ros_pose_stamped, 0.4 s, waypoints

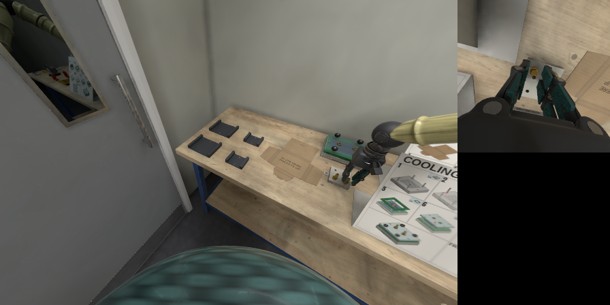R 550 -509 61, 0 0 -100, 51 86 0, 26. Base. Camera 132 2 597, 72 3 -70, 4 -100 0
pose: {position: {x: 0.5501, y: -0.5090, z: 0.0610}, orientation: {x: 0.264, y: 0.965, z: -0.001, w: 0.002}}
gripper: {position: 0.0255}
base: {forward: 0.0000, left: 0.0000, turn_left: 0.000}

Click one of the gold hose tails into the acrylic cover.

pose: {position: {x: 0.5501, y: -0.5090, z: 0.0510}, orientation: {x: 0.264, y: 0.965, z: 0.003, w: 0.002}}
base: {forward: -0.0001, left: 0.0000, turn_left: -0.001}
